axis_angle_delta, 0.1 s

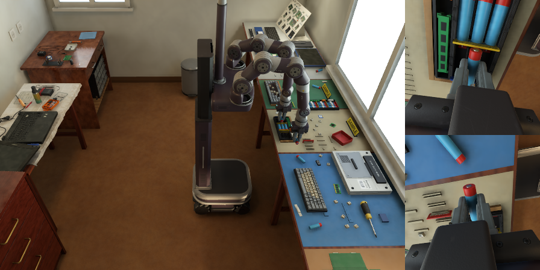R 410 -249 102, 1 0 -100, -100 -1 -1, 17. L 381 31 40, -1 0 -100, -100 -1 1, 17. Base. Camera -176 -1720 1435, 1 75 -66, 100 -1 0

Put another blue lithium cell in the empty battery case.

right position: 0.0 0.0 0.0; gripper: 0.0
left position: 0.0 0.0 -0.6; rotation: -0.44 -0.89 -0.12 0.1; gripper: 0.0
base: 0.0 0.0 0.0
